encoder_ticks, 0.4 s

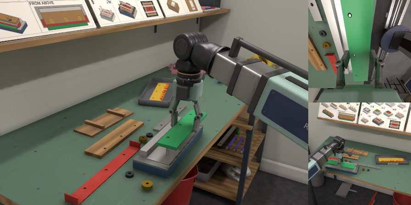R joints 19 104 48 48 0 -104 -114, 559 -176 93, 0 0 -100, -100 -8 0, 55. Torso joints 495. Base. Camera 235 565 469, 47 -81 -36, -86 -51 3
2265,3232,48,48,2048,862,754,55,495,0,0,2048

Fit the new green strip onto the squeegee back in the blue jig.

2265,3220,47,47,2048,875,754,46,496,0,0,2048
